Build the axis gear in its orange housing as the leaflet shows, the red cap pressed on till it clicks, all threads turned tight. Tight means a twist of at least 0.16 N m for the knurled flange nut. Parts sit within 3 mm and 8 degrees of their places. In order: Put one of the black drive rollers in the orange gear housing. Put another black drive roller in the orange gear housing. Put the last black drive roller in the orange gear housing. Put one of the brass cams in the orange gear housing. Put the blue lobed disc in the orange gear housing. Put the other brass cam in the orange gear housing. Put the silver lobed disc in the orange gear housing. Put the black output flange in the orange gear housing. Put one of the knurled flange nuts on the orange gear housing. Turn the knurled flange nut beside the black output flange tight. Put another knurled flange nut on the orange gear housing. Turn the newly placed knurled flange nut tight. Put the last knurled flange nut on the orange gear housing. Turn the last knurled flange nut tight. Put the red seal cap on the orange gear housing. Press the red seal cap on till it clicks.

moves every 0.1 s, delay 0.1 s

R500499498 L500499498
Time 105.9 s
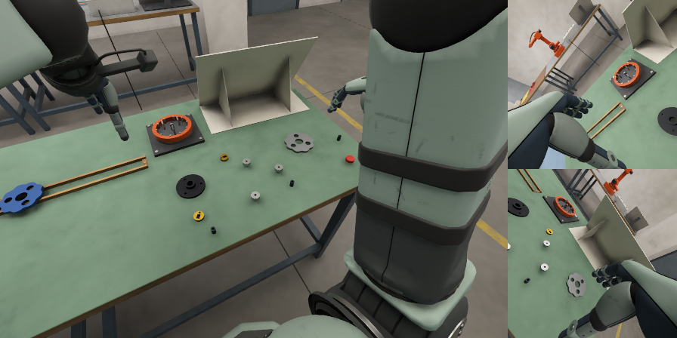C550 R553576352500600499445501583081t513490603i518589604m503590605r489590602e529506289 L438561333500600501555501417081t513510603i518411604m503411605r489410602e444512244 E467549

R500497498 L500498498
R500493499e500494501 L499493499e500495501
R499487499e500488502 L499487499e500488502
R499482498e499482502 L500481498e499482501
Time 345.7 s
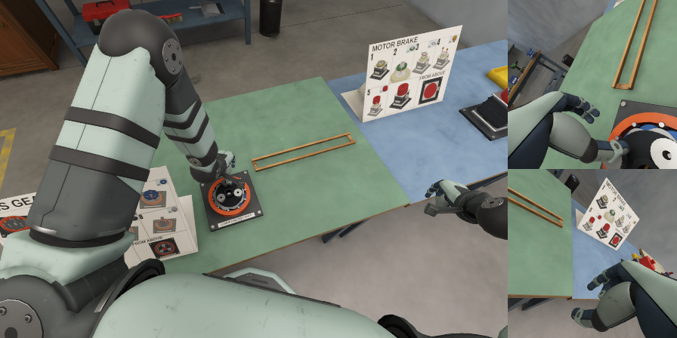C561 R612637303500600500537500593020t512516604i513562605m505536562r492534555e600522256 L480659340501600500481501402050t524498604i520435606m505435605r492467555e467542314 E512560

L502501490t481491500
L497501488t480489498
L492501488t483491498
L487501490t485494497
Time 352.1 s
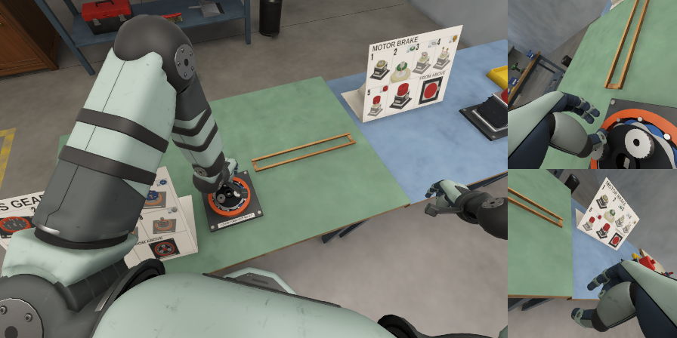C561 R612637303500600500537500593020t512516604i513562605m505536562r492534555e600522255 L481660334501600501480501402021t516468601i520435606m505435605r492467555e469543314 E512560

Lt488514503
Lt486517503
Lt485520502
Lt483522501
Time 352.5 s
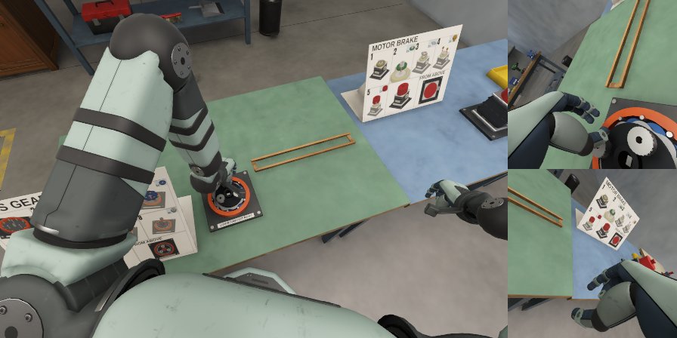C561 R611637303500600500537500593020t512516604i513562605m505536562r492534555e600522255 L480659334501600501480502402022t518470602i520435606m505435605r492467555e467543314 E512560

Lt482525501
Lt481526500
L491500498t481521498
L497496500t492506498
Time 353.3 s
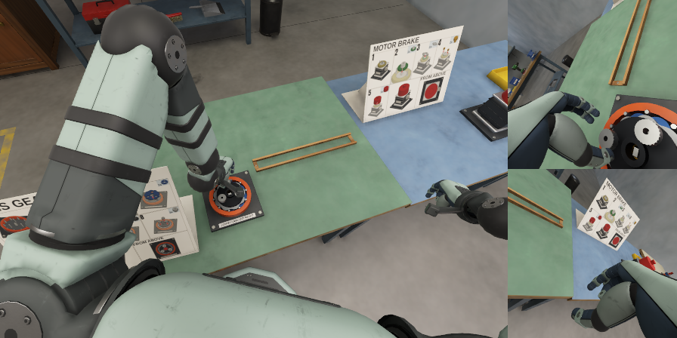C561 R612637303500600500537500593020t512516604i513562605m505536562r492534555e601522255 L479657334500600501480501402042t509490604i520435606m505435605r492467555e468540313 E512560

L498492499
L498496499
hold
Lt500499500
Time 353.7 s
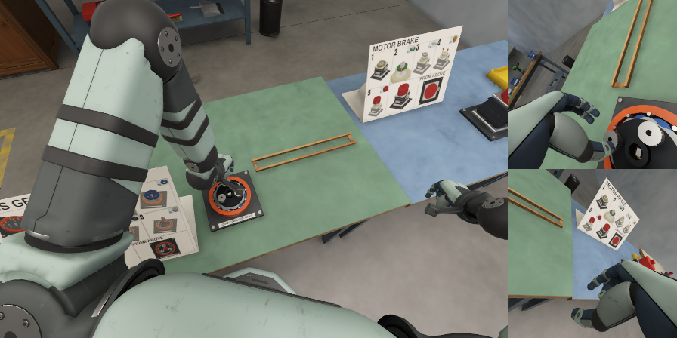C561 R612637303500600500537500593020t512516604i513562605m505536562r492534555e601522255 L479654334500600501480501402039t512487605i520435606m505435605r492467555e467537312 E512560

hold
hold
hold
L497500500
hold
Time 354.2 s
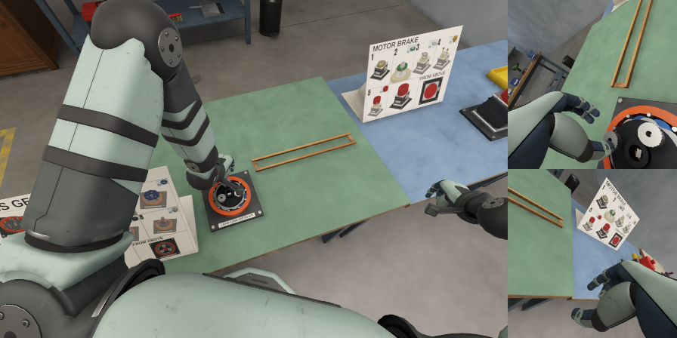C561 R612637303500600500537500593020t512516604i513562605m505536562r492534555e601522255 L479654334500600501480501402038t512486605i520435606m505435605r492467555e467538312 E512560

hold
hold
L497501493
L496503488
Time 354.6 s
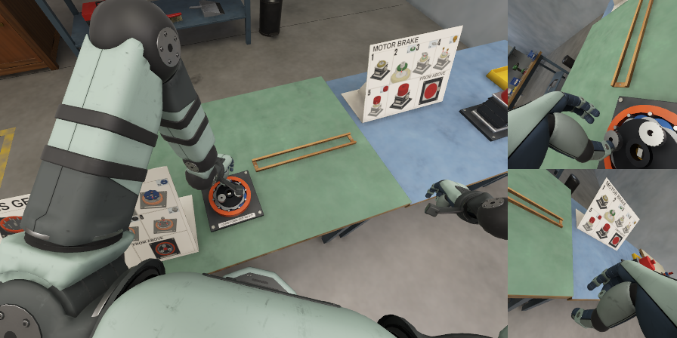C561 R612637303500600500537500593020t512516604i513562605m505536562r492534555e601522255 L479655333500600501480501402038t512486605i520435606m505435605r492467555e467538312 E512560

L496507490
L498509495
L499511498
L499510499
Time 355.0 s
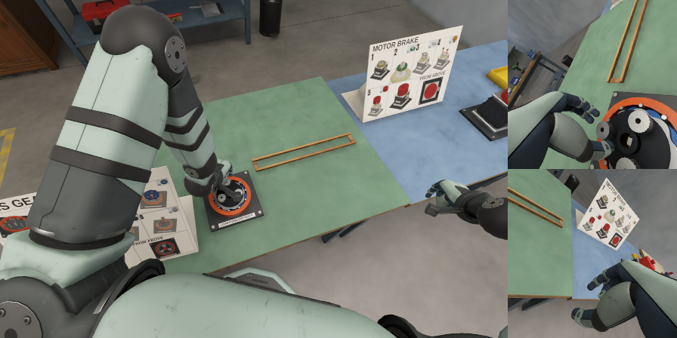C561 R612637303500600500537500593020t512516604i513562605m505536562r492534555e601522255 L478658331500600501480501402038t512486605i520435606m505435605r492467555e468540313 E512560

L499506499
hold
hold
L496499509
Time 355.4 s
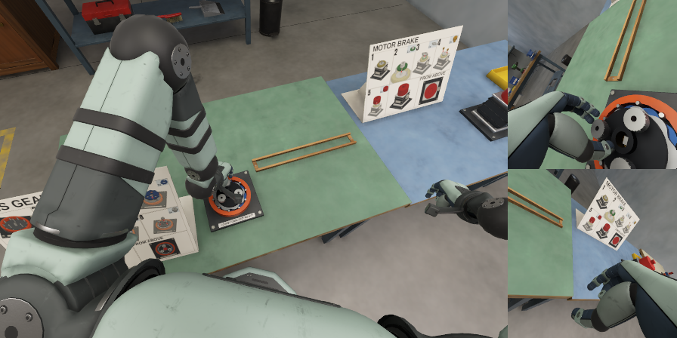C561 R612637303500600500537500593020t512516604i513562605m505536562r492534555e601522255 L478660331500600501480501402038t512486605i520435606m505435605r492467555e468543314 E512560

L494499519
L494499521
L498499517
L504499513t501494500
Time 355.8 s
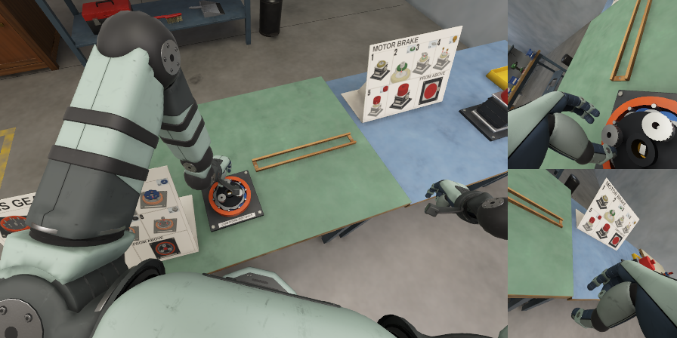C561 R612637303500600500537500593020t512516604i513562605m505536562r492534555e601522256 L476660338500600500480500402044t510491605i520435606m505435605r492467555e465543315 E512560

L509499510t503493500
L513499504t505492500
L515499498t506492500
L513500491t508496500
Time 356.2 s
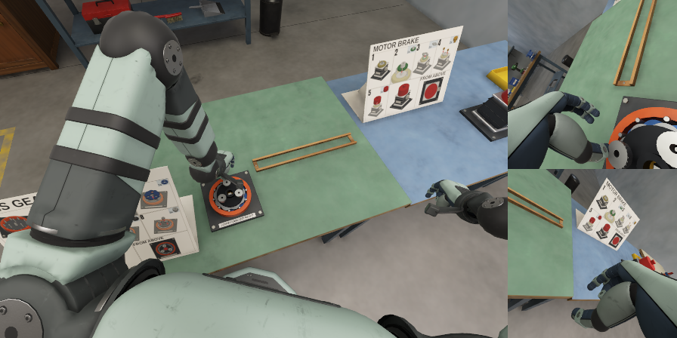C561 R612637303500600500537500593020t512516604i513562605m505536562r492534555e601522255 L480660341500600501479501402036t508484604i520435606m505435605r492467555e466543314 E512560

L509500487t508500500
L502501484t506504500
L495501485t504507500
L489501488t500509501
